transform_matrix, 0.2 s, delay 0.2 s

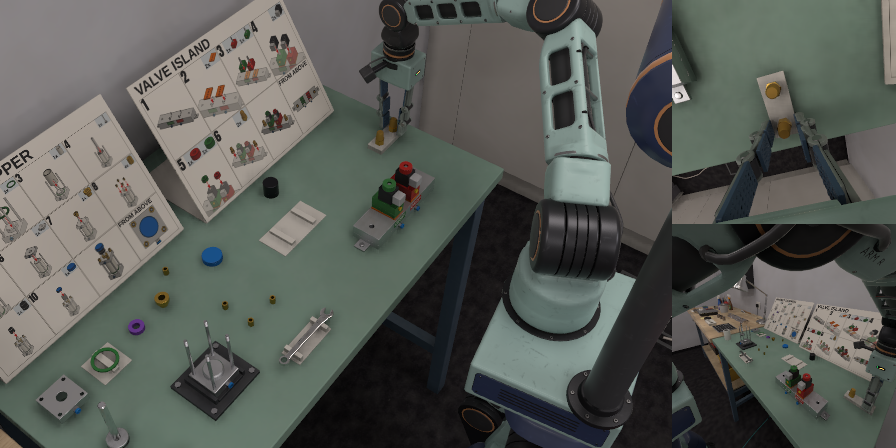R 475 -402 36, 0 0 -100, 99 -15 0, 33. Base. Camera 8 765 1115, 31 -59 -75, -89 -46 0
matrix: 0.147 0.989 -0.001 0.475 0.989 -0.147 -0.003 -0.402 -0.003 -0.001 -1.000 0.036; gripper: 0.033
base: 0.000 0.000 0.000

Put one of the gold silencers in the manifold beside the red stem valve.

matrix: 0.145 0.989 0.000 0.475 0.989 -0.145 -0.006 -0.401 -0.006 0.001 -1.000 0.036; gripper: 0.013
